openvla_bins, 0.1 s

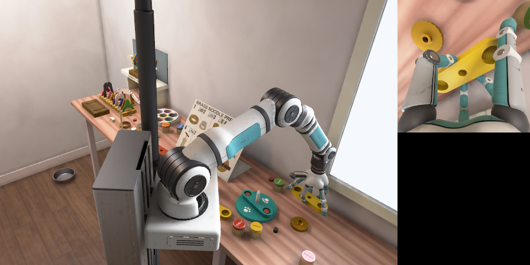R 489 285 1338, -3 85 52, 82 -28 50, 54, tips 0 -35 146, 97 -32 142, 19 28 146, -20 28 146, -97 -32 141. Base. Camera 1004, 4 -85 -52

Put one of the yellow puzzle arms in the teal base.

117 117 122 128 128 128 63 128 128 128 128 128 128 128 128 128 128 128 128 128 128 128 128 128 128
